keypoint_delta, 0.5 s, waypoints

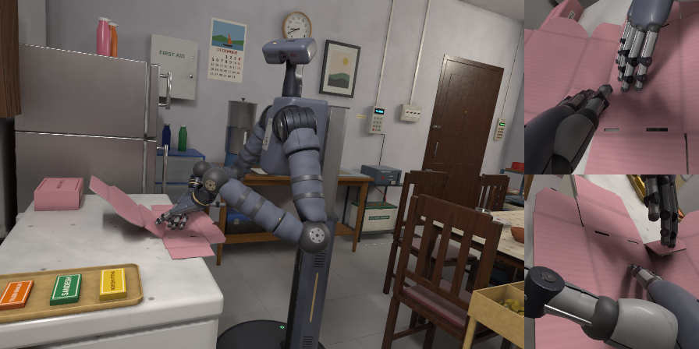R -222 446 1184, -1 100 -2, -24 -2 -97, 96, tips 122 1 32, 27 144 97, 5 156 98, -18 146 97, -39 125 83. L -190 401 979, 0 100 0, 86 0 -51, 30, tips 55 -104 74, 27 -144 97, 5 -155 100, -18 -144 97, -40 -121 88. Base. Camera 1281, 2 19 98, 99 -10 0

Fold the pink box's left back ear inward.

R499508496505494514505508514t500500500i501504495m500487514r501496503l500500500 L536491428476503504498497518t500500500i500500500m499502502l500498497 B500500500
